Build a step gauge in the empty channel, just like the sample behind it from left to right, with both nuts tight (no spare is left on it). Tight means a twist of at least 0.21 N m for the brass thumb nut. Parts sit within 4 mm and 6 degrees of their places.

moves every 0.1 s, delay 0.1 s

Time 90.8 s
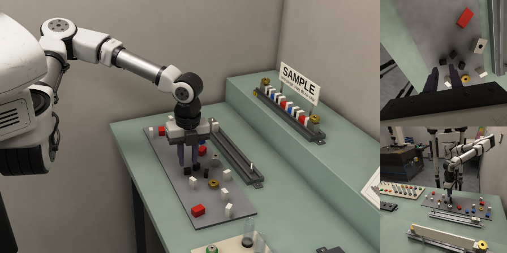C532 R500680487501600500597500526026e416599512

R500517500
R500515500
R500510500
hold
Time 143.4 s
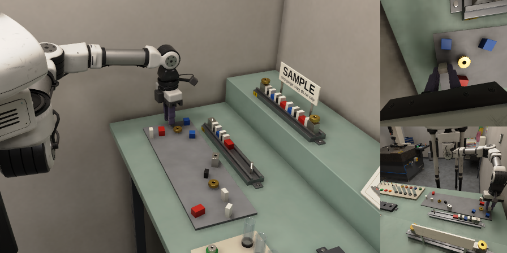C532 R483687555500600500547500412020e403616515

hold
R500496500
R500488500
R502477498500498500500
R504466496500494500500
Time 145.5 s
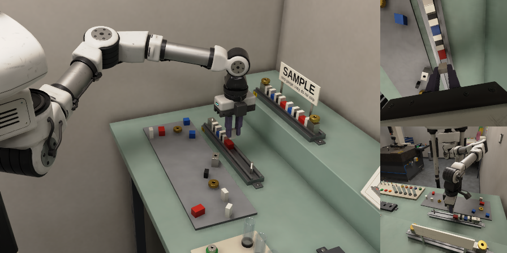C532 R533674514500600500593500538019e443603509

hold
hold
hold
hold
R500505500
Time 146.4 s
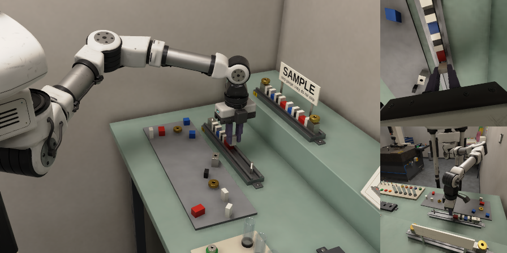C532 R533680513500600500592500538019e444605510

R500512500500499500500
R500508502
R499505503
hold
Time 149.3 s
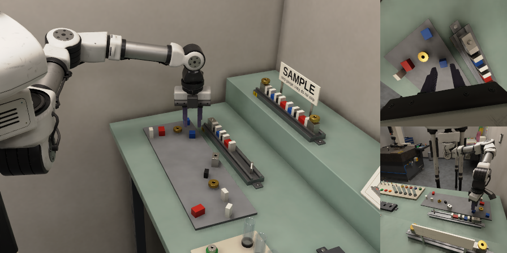C532 R503680536500600500600500500032e416606514

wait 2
R500505500
R499510500500501500500
R499516500
R500518500
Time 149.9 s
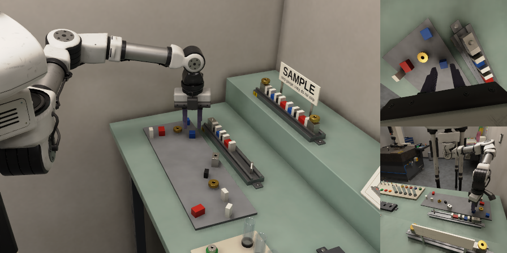C532 R502682536500600500600500500032e416607514

R501515500
R500510500
hold
hold
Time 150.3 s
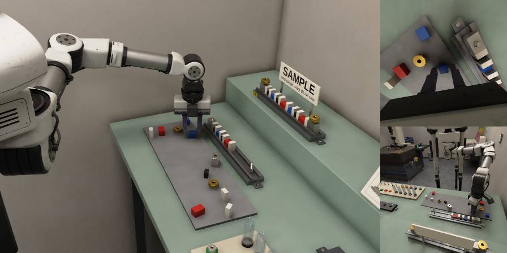C532 R502687536500600500600500499032e417610515

hold
R501500500500500500479
hold
R500500500
hold
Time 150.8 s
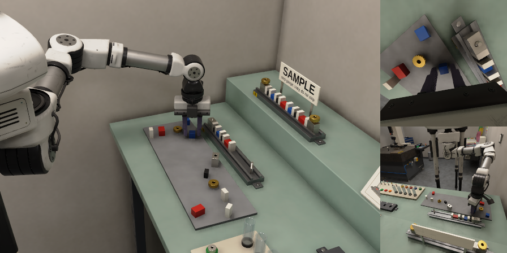C532 R502688536500600500600500499032e417610515

hold
hold
R500499500
R500493500
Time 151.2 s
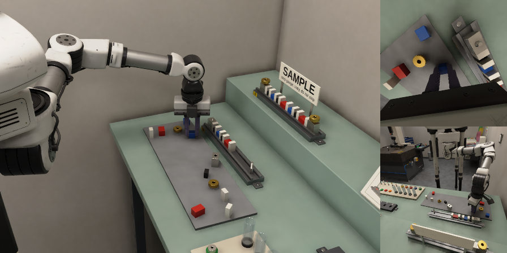C532 R502688536500600500600500499019e417610515

R501484499
R502472498500499500500
R506465495500497500500
R518470485499492500500
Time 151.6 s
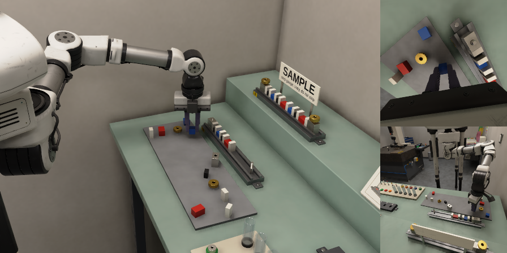C532 R503682536500600500600500500019e416607514

R531481474499486500500e525492497
R543491465500481500500e536496496
R547497462500479500500
R545500463500481499500
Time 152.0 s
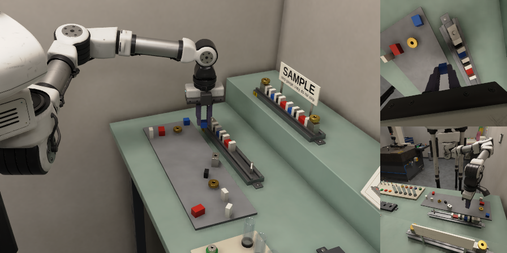C532 R514673527500600500599500517019e425602513

R540501467500485499500
R532502474500491500500
R526504479
R516506487
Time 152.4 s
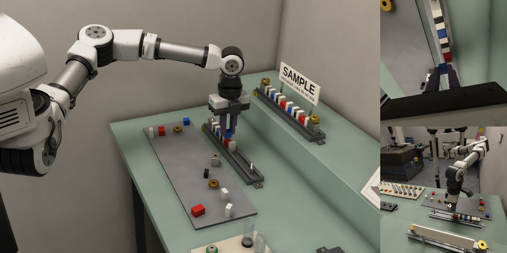C532 R530673514500600500593500538019e441602510

R508508493
hold
hold
R500500500
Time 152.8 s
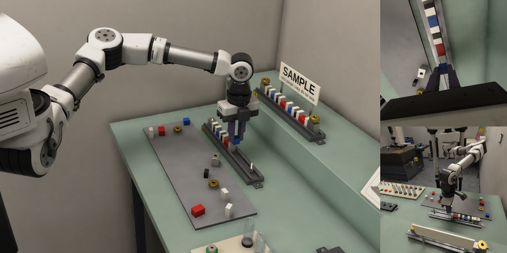C532 R535676510499600500592500538019e446603509

hold
hold
R500506501
R500512501
R500518501
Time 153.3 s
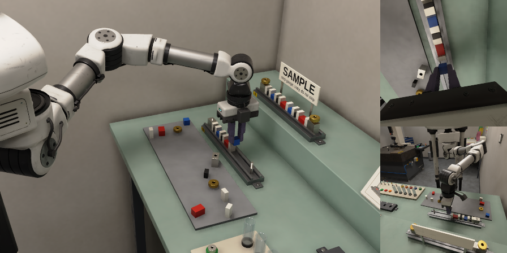C532 R535677510499600500592500538019e446604509

R500518501500500499500
R500516500
R500513500
R499509501
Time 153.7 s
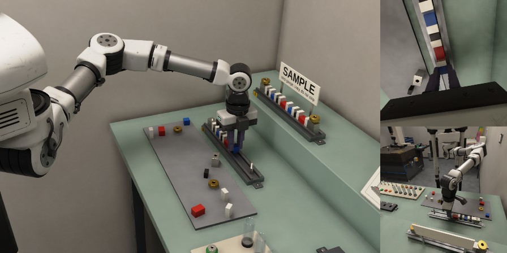C532 R535684511500600500592500538019e446607510

R499505503
hold
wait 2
R500501501500500500514
R500501501500500500513
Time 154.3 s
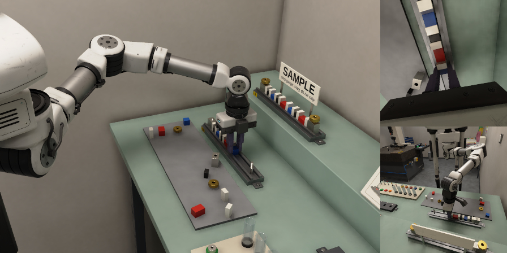C532 R534686511500600500592500538019e446609510

hold
hold
hold
hold
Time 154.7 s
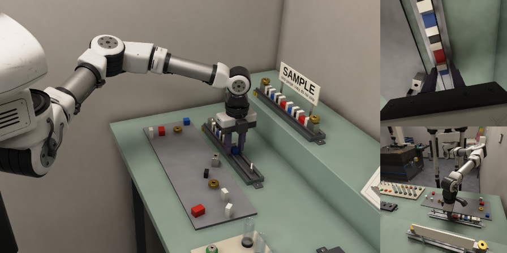C532 R534686511500600500592500538032e446609510

R500495499
R500487499
R498478494500506500500
R495473483500517500500
R493477469500529501500
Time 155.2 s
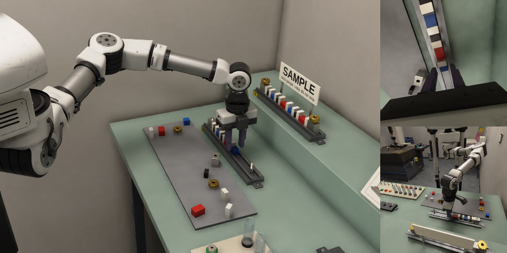C532 R534681511500600500593500536032e445606510

R491486459500540501500
R490496455500547501500
R489500456500549500500
R489501456500549500500
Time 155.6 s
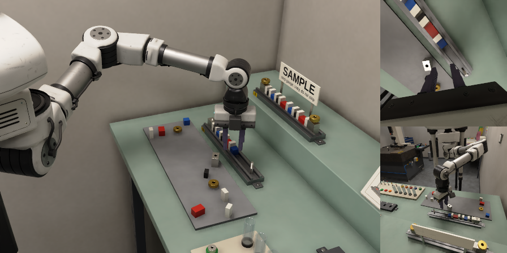C532 R531675496500600500599500485032e443603509

R489501455500549500500
R489500453500546500500
R489500451500542500500
R489502454500531501500
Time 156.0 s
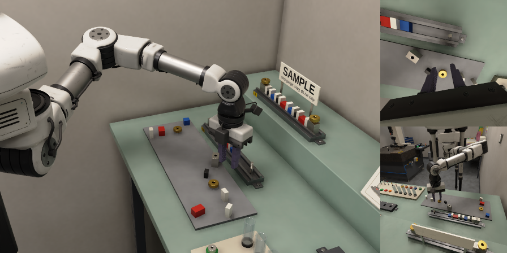C532 R527675478500600500568500426032e443603509

R491506460500516501500
R493509472
R496511485
R498510494
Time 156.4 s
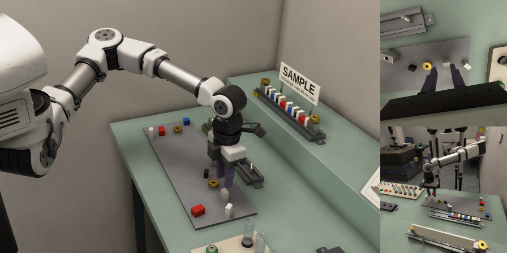C532 R523677462500600500544500410032e447603508

hold
hold
hold
hold
hold
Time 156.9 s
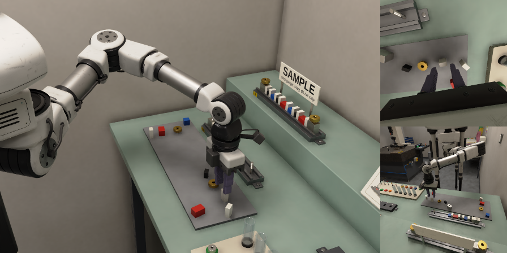C532 R522679460500600500544500410032e448604508

R501504501
R501509501
R500515501500501500500
R500517500
R500513500
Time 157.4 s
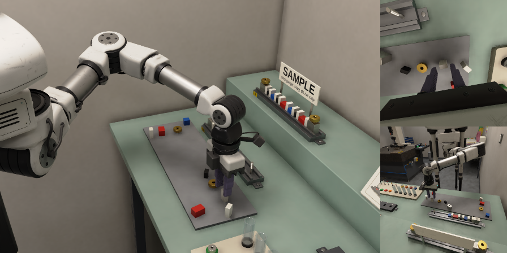C532 R523683460500600500544500410032e448606508

R500508500
R500504500
hold
hold
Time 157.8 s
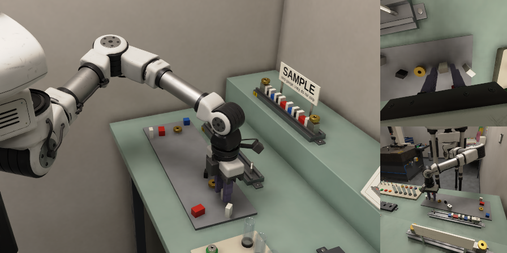C532 R523687460500600500543500410032e449608509

hold
R500500500500500500479
hold
hold
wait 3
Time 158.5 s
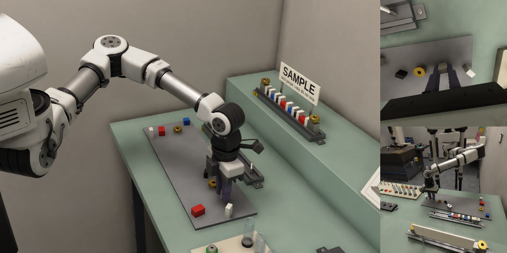C532 R523687460500600500543500410019e449608508

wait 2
R500495500
R500487500e497498501
R501476503500496500500e495492500
R502466508500489500500
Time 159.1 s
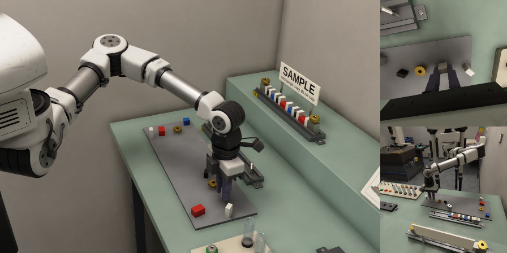C532 R523684460500600500543500410019e449608509

R506466519500477500500
R510477531500464500500
R512491540499455500500
R513498542500452500500
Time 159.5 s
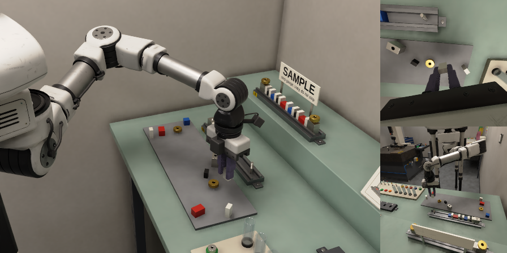C532 R525673467500600500568500427019e445601508

R512499540500451500500
R512499539500451500500
R513500541500452499500
R514500545500454499500
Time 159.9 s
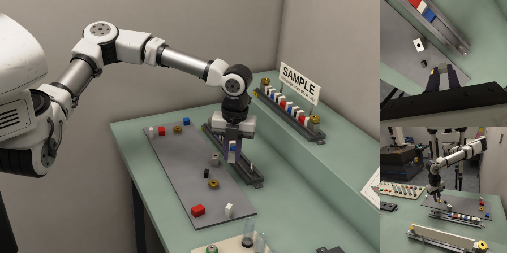C532 R530672484499600499599500487019e444599508

R514500544500464500500
R512501540501479500500
R509505529501492500500
R506508518
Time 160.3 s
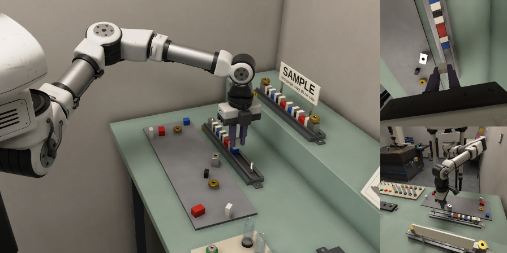C532 R535672501500600499593501536019e446600507

R503508508
hold
hold
hold
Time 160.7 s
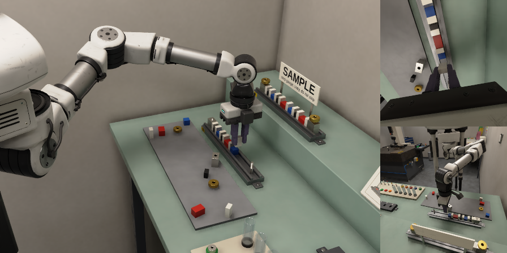C532 R537675506500600500593500538019e447602507

hold
hold
R500505500500499500500
R500512500
R500518500
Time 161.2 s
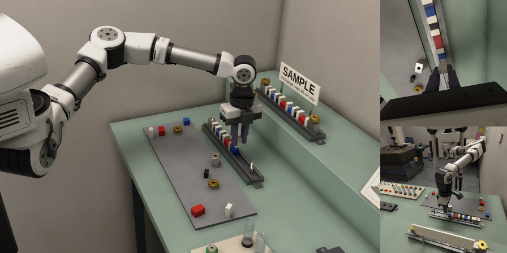C532 R536676506500600500592500539019e447602508

R500519500
R500516500
R500512500
R499508501
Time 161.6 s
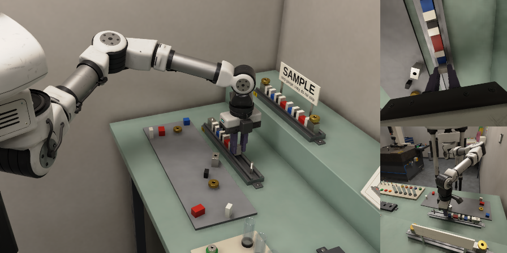C532 R536683506500600500592500539019e448605508

R499505502
R499503502
hold
hold
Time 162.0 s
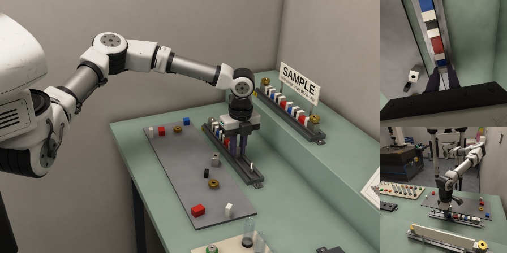C532 R536685506500600500592500539019e448607508

R500500500500500500515
R500500500500500500513
hold
hold
R500496500
